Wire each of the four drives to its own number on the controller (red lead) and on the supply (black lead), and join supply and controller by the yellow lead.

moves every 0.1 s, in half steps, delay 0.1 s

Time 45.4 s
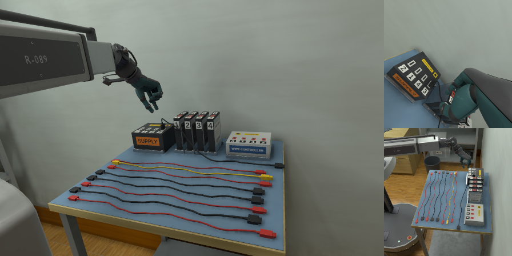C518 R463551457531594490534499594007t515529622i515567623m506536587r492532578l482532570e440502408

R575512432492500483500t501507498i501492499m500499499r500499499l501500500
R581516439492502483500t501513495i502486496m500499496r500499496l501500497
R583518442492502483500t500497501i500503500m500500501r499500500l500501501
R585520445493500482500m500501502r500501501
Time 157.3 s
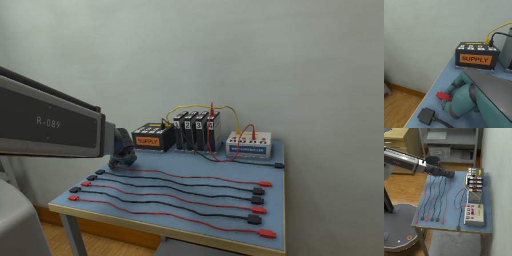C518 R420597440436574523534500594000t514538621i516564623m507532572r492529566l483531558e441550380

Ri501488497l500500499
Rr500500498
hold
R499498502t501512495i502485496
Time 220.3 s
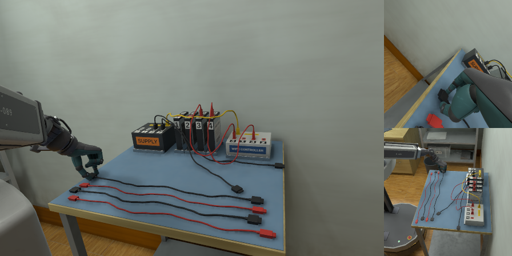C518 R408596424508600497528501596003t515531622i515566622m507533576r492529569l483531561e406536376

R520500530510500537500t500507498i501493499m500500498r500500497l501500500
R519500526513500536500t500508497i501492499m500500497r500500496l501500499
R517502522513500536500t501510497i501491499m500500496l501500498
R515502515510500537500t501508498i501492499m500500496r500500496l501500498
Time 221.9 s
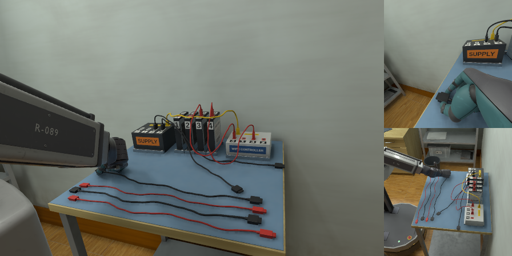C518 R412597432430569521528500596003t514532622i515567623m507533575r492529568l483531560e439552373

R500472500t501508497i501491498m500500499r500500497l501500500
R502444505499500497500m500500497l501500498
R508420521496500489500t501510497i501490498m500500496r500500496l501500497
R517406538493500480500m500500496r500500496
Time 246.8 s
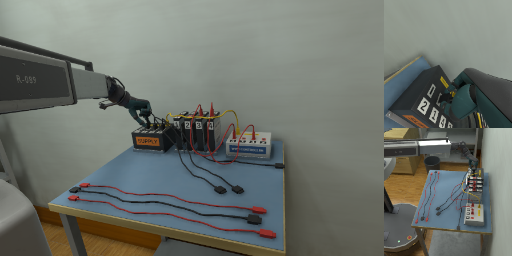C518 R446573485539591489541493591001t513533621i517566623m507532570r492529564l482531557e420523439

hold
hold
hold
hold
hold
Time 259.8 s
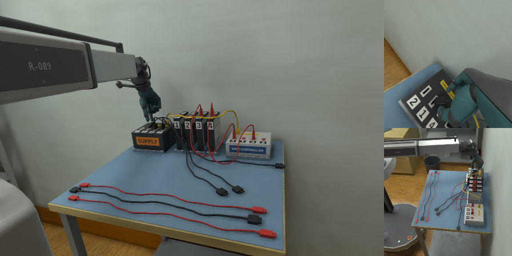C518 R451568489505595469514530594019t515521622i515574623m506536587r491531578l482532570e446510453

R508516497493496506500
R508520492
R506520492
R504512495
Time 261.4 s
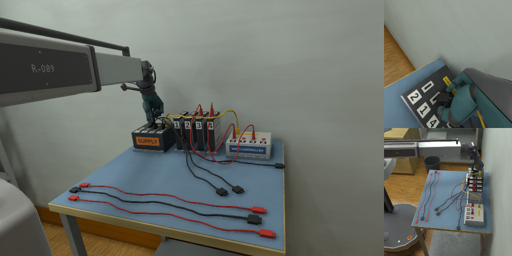C518 R452573488502594466511534593019t515521622i515574623m506536587r491531578l482532570e448514454

R503498503488500502500t500506500i500491499
R505498504484500502500t500506500i500491499
R505500504484500502500t500505500
R504500502490500502500t500504500i500499500
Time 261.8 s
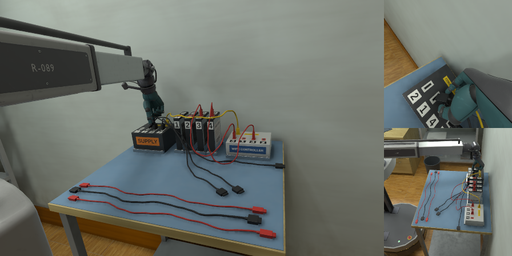C518 R452572488501591459510541591010t515526622i515566623m506536587r491531578l482532570e449513458

Rt500504500
Rt500504499i500499500m500500499
Rt501512496i502488498m500499497r500499496l501500498
Rt502520492i503479494m500498496l502499496
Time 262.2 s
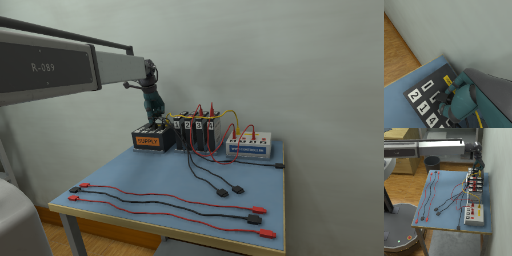C518 R452572488501589455510545589007t515529622i515566623m506536587r491531578l482532570e450513461

R502500501t503520492i504477493m500498496r501499496
Rt503524491i504475492m500498496r501499496l502499496
Rm501498496r500499496l501499496
Rm501499496r500499496l501499496
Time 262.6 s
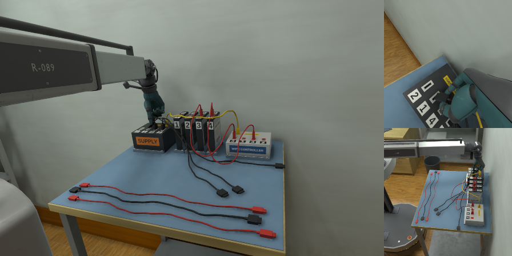C518 R452572488501589455510545589003t515530622i516563622m506534582r492530574l483531565e450513461

Rm500499496r500499496l501499496
R503498499501500498500i504477493m500499496r500499496l501500497
R501494498502500494500t503523491m500499496r500499496
R497492497505502489500t503522491i504478493m500499496r500499496l500501498
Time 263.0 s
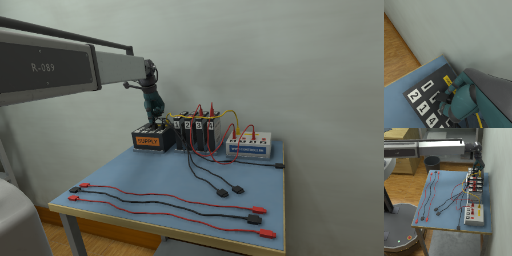C518 R452572488502589455511544589002t515531622i516564622m507532577r492529569l484530560e449513460

R497490497506502485500
R497490497508502486500t503521492m500500497r500500496l500501499
R497490497508502486500i502479493m500500497l500501499
R497490497506502485500
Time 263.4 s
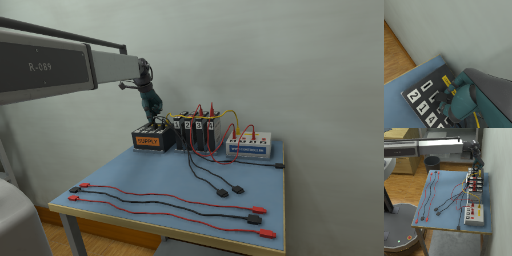C518 R452570488509591459515539591002t515531622i518564623m507532573r492528567l483531558e444512457

R497492497507502483500m500501498r500500497
R495494496510502482500m500501498
R493496495510502482500
R496498494510502482500
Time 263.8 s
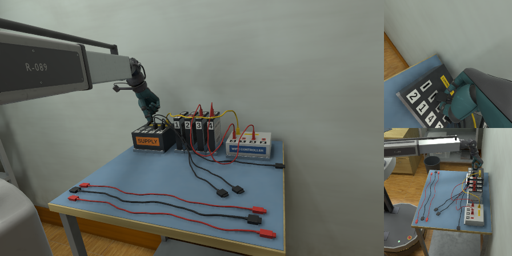C518 R451569487521591466522530593002t515531622i517564622m507532570r492528564l483531556e435512452

R496500494510502482500
R493498495510504481500
R495498496510504481500
R495498496508502482500
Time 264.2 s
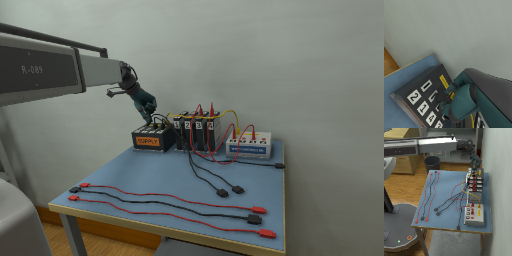C518 R450568486533590472528519594002t515531622i517564622m507533570r492528564l483531556e428515448

R495500496508502482500t504521492r500501498
R496500494510504482500
R495502496510504482500
R497502497507502483500
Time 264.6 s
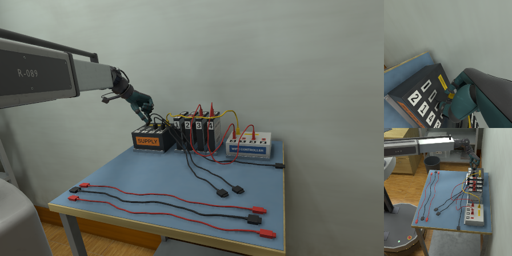C518 R449568485543587477532510594002t515531622i517564622m507533570r492529564l483531556e422517445

R499504497506500487500
R500506500507500490500
R500504500
hold
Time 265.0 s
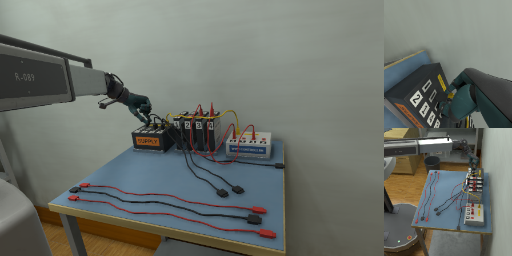C518 R448569485552583481533501594002t516531622i517564622m507533570r493529564l483531556e417522442

hold
hold
Rt505521492
hold
hold
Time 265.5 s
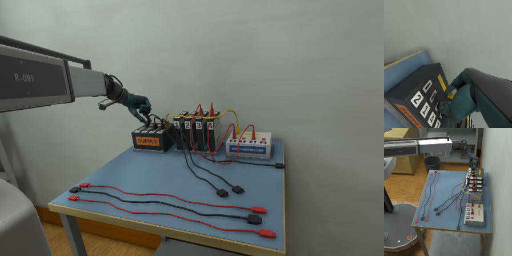C518 R448569485553583481533501594002t516530622i517564622m507533570r493529564l483531556e417522442

hold
hold
R499504502493500495500t501521492i502479494
R497508503489498491500
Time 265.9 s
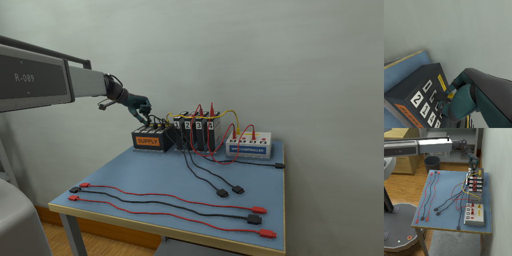C518 R448569485553583480533501594002t518530622i517563622m507533570r493529564l483531556e417522443

R498508504492498494500
R504506500
R511506500
R513506499
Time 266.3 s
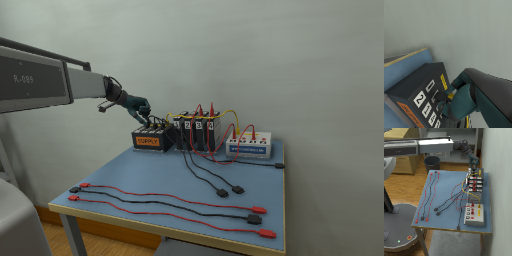C518 R448571485556579477532505594002t518530622i517563623m507533570r493529564l483531556e416523445

R512506498
R509508499
hold
R503504499
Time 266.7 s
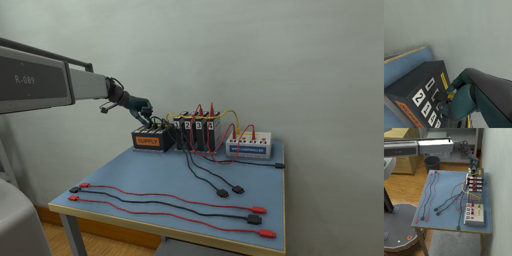C518 R450572485556579477532504595002t517530622i517563623m507533570r493529564l483531556e417525445

hold
hold
R497504501498500490500
R493504501499502482500
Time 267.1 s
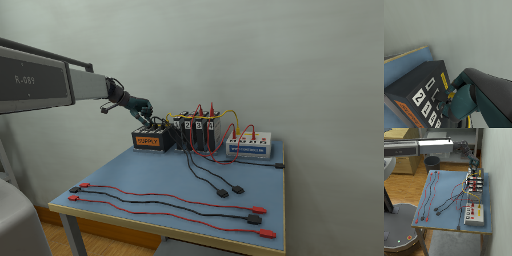C518 R450572485557579477532504594002t517530622i517563622m507533570r493529564l483531556e416525445

R493504501501502487500
R493502501505502498500
R496502500511502511500
R496500500513502521500
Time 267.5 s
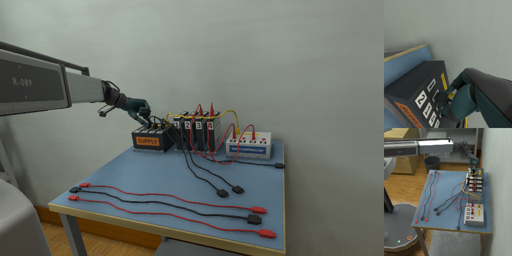C518 R448572485562575477534500594002t516530622i517563623m507533570r493529564l483531556e413527445

R497500501515500526500
R500502500514500528500
R503502499512500529500
R504502500511498526500
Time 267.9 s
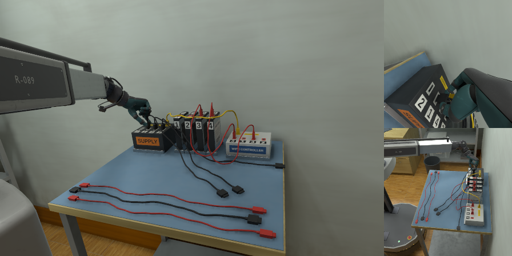C518 R447572485548587485535497594002t515530622i517563623m507533570r493529564l483531556e418523441

R503500497506498511500
R503502497500498500500
R502502501499498497500
hold
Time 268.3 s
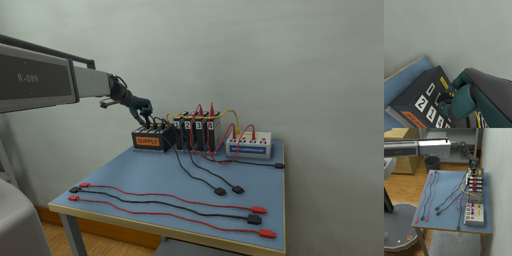C518 R447572485540591489534496594002t517530622i517563622m507533570r493529564l483531556e422522438

hold
hold
hold
hold
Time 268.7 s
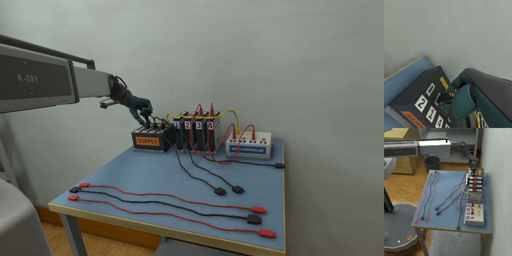C518 R447572485540591489534496594002t517530622i517563622m507533570r493529564l483531556e422522438

hold
hold
hold
hold
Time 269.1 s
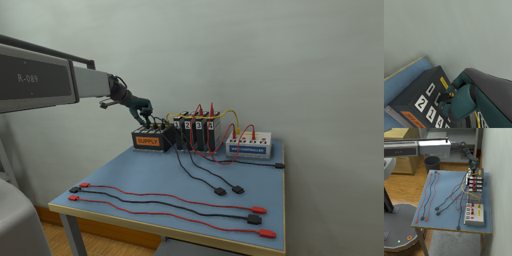C518 R447572485540591489534496594002t517530622i517563622m507533570r493529564l483531556e422522438

hold
hold
hold
R504502502498502499500t505533484i505467486m500500502r499500500l501500502
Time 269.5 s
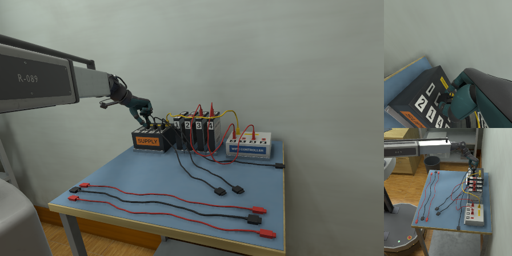C518 R447572485540591489534496594002t516530622i517563622m507533570r493529564l483531556e422522438

R506504501498504499500t508547470i510452472
R504506500500504500500t508548468i510451470m500500501l501500501
R504506502503504499500t508549467i512451469m500500499
R504510502504506500500t508547468r500500498
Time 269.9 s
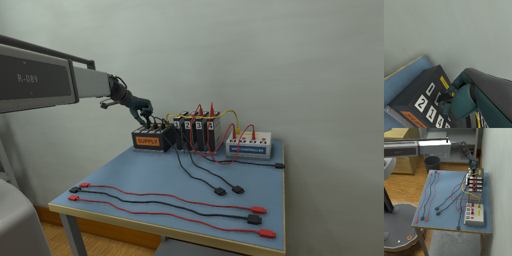C518 R448572485540591488536496593001t517532621i515564622m507533571r492529565l483531557e422523439

R502516501505506498500t508546470i513448468
R504520502505506498500
R503524503505506498500
R503526503t509545469i512448469
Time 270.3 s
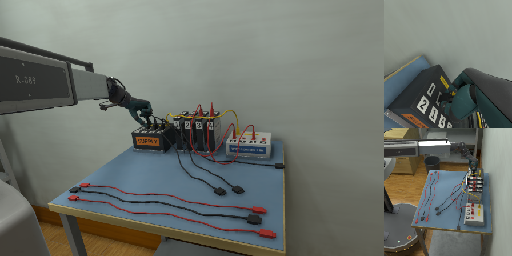C518 R447573485541591490540492591000t513534620i515566623m507533570r492529564l483531557e420524439

R503522503
R506516502500502500500
hold
hold
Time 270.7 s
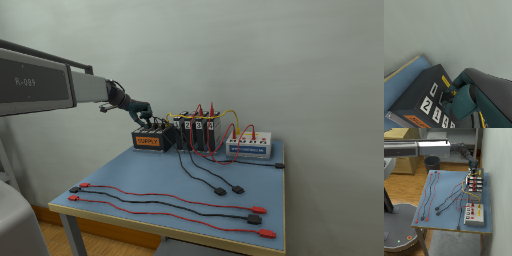C518 R447575485541591491542491590000t511534620i515566623m507533570r492529564l483531557e420526439

hold
R507510505495494502500t511544472i511449471
R507504505491488505500t508531485i507462484m500500504r499500503l500500502
R507500503491490505500t505507497i502488497m500500509r499501509l500500506
R507496503492494503500t503492501i500504500m499503514r499501508l500501512
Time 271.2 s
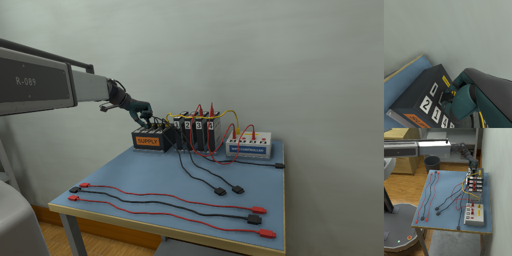C518 R447575485540591489538494592000t512534621i515565623m507533571r492529565l483531557e421525439

R506490502498496506500t502491501i499506501l500501510
R504480500502498510500t501492501i499507501r500501503
R503476497504498517500t500496500m500501503r500501503l500500504
R503476499506498522500t500499500i500501500m500501502r500501503
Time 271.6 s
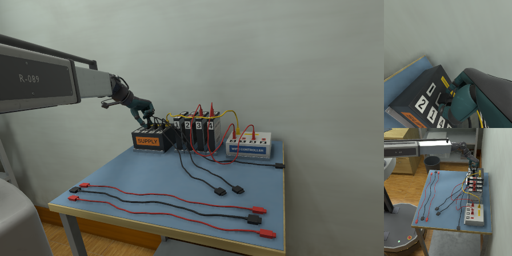C518 R448572485536593489535498594013t515524622i515570623m506535584r491530575l482532567e424522439

R503480499505500519500t500501500i500499500m500501502l500501502
R504484500504500515500l500501502
R502490501502500510500
R503496499500500504500
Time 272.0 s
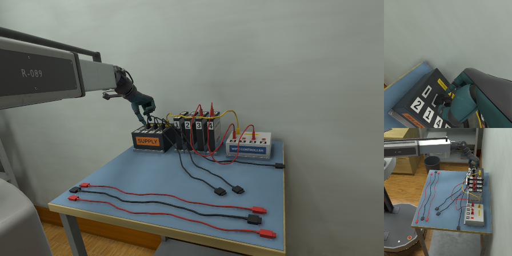C518 R448568485522597492535499594014t515524622i515571623m506536587r491531578l482532570e430515437

hold
hold
hold
R484470506t500503500i500496500
